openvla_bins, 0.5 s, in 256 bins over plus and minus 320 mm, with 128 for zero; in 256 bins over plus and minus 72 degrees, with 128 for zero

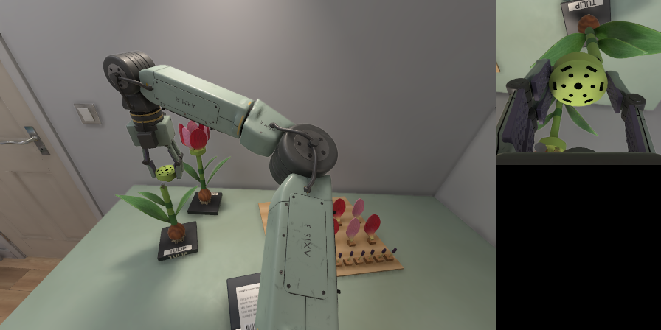R -225 14 512, 0 79 61, -100 6 -7, 57. Base. Head 14 31. Camera 591, 0 -85 -52

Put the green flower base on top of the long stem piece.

120 127 128 128 126 126 110 128 128 128 128 128
